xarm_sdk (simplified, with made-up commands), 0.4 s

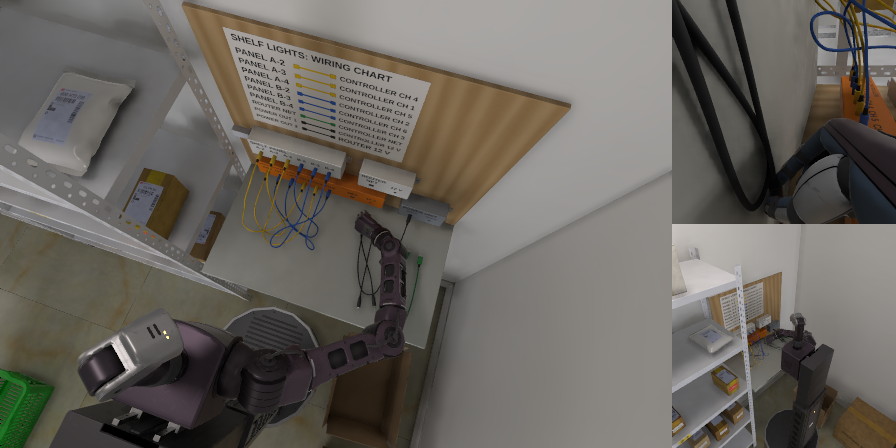R 589 -252 860, 71 5 -70, -1 100 7, 4, tips 10 28 105, 13 52 106, 6 37 62, -8 34 56, -18 32 50. Base. Camera 170 -274 1977, 31 10 -94, 31 -95 1
arm.set_servo_cartesian([588.5, -252.0, 859.9, 174.4, 45.4, 176.6])
arm.set_gripper_position(38)
arm.move_thumb(10.3, 28.3, 104.5)
arm.move_index(12.7, 52.1, 106.5)
arm.move_middle(5.5, 37.0, 62.2)
arm.move_ring(-8.2, 34.1, 55.6)
arm.move_little(-18.3, 32.4, 50.3)
base.move(0.0, 0.0, 0.0)

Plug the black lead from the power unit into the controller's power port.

arm.set_servo_cartesian([588.8, -252.8, 856.3, 174.6, 45.1, 176.8])
arm.set_gripper_position(0)
arm.move_thumb(12.9, 36.4, 102.4)
arm.move_index(14.2, 39.9, 103.0)
arm.move_middle(5.5, 37.0, 60.7)
arm.move_ring(-8.2, 34.1, 53.6)
arm.move_little(-17.7, 32.3, 49.3)
base.move(0.1, 0.0, 0.0)
